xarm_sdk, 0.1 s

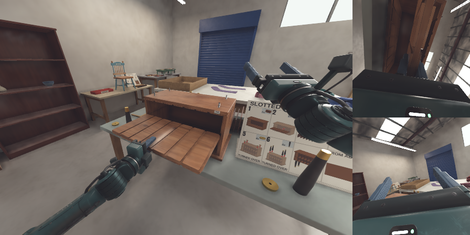R 521 -260 430, 88 9 46, 10 -100 0, 110. L 533 113 137, 94 -35 -1, 1 0 100, 18. Base. Head 2 25. Camera 122 3 444, 91 3 -42, 3 -100 0
right.set_servo_cartesian([521.4, -260.2, 429.6, -0.2, -62.6, -174.1])
right.set_gripper_position(850)
left.set_servo_cartesian([532.9, 113.3, 136.7, 90.6, 0.5, 69.7])
left.set_gripper_position(138)
base.move(0.0, 0.0, 0.0)
head.move(1.6, 25.0)

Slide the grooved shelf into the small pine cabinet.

right.set_servo_cartesian([520.7, -260.3, 430.1, -0.2, -62.6, -174.1])
left.set_servo_cartesian([532.9, 112.8, 142.4, 89.1, 0.6, 69.6])
left.set_gripper_position(0)
head.move(1.6, 25.1)
